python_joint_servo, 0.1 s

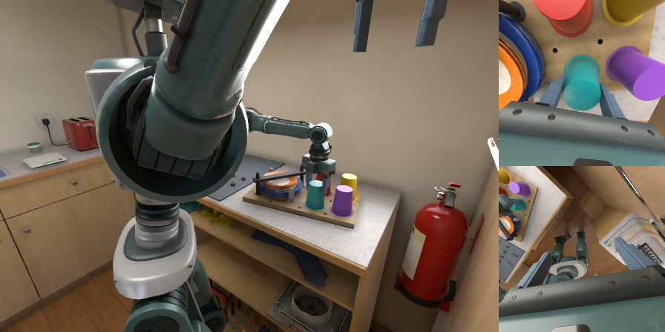R joints 157 39 -121 94 -40 105 -133, 360 -209 1374, 0 0 -100, 0 -100 0, 110. L joints 64 33 -76 87 68 -88 74, 502 164 927, 2 1 -100, 38 -92 0, 57. Torso joints 488. Base. Camera 53 -538 1341, 25 89 -37, 96 -28 -2
right.servo_j([2.746, 0.681, -2.104, 1.640, -0.706, 1.827, -2.316])
right.gripper.move(0.110)
left.servo_j([1.121, 0.583, -1.319, 1.518, 1.180, -1.538, 1.287])
left.gripper.move(0.057)
torso.move(0.488)
base.move(0.000, 0.000, 0.000)

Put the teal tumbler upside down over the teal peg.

left.gripper.move(0.076)
